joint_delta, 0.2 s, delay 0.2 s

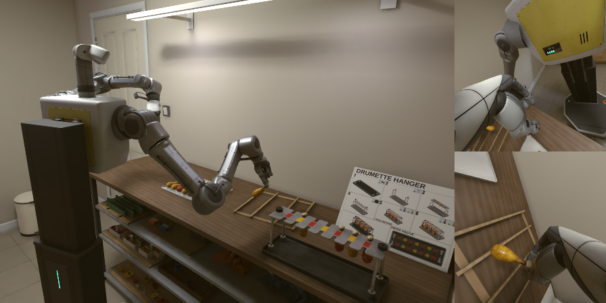R joints 0 44 17 112 28 -87 -15, 480 -643 157, -12 -44 -89, 98 7 -17, 7, tips 16 34 134, 17 66 135, 7 49 68, -12 47 60. L joints 97 40 -66 121 132 -64 -45, 373 -67 388, 0 0 -100, 79 61 0, 35, tips 14 -25 134, 25 -77 136, 7 -76 135, -11 -44 71. Torso joints 874. Base. Camera -832 -964 691, 89 36 -27, 38 -92 2

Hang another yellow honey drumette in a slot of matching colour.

R506513539399352458643493t501509498i501491497m500500500r500499500 L500500500500501499500500t500500500r500500499 B500500500
